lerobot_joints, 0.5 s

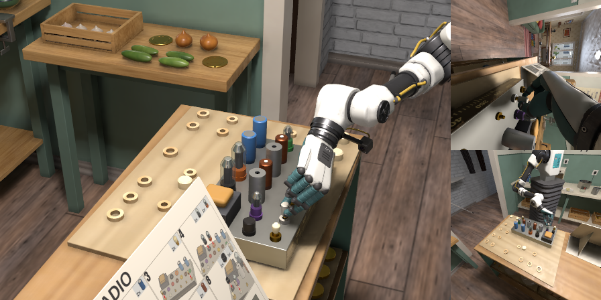R joints -18 36 116 43 -40 -66, 425 -330 97, 60 -28 -75, 45 89 3, 4, tips 17 33 125, 15 59 126, 7 45 64, -10 43 56, -22 42 51. Torso joints 458. Base. Camera 1129 445 882, -49 -69 -53, -81 58 0
{"j1.pos": -17.8, "j2.pos": 35.6, "j3.pos": 116.4, "j4.pos": 43.0, "j5.pos": -40.1, "j6.pos": -66.3, "grip.pos": 4, "thumb_x.pos": 16.9, "thumb_y.pos": 33.4, "thumb_z.pos": 124.6, "index_x.pos": 15.5, "index_y.pos": 59.4, "index_z.pos": 126.2, "middle_x.pos": 6.8, "middle_y.pos": 44.6, "middle_z.pos": 63.6, "ring_x.pos": -10.3, "ring_y.pos": 42.5, "ring_z.pos": 56.1, "little_x.pos": -21.9, "little_y.pos": 41.8, "little_z.pos": 51.1, "t1.pos": 458.1, "forward.pos": 0.0, "left.pos": 0.0, "turn_left.pos": 0.0}

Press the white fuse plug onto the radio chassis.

{"j1.pos": -17.5, "j2.pos": 35.8, "j3.pos": 116.4, "j4.pos": 43.1, "j5.pos": -40.4, "j6.pos": -66.2, "grip.pos": 0, "thumb_x.pos": 17.2, "thumb_y.pos": 42.1, "thumb_z.pos": 122.3, "index_x.pos": 16.4, "index_y.pos": 49.9, "index_z.pos": 123.3, "middle_x.pos": 6.6, "middle_y.pos": 44.8, "middle_z.pos": 63.1, "ring_x.pos": -10.5, "ring_y.pos": 42.2, "ring_z.pos": 55.9, "little_x.pos": -21.5, "little_y.pos": 41.6, "little_z.pos": 51.0, "t1.pos": 458.1, "forward.pos": 0.2, "left.pos": 0.0, "turn_left.pos": 0.0}
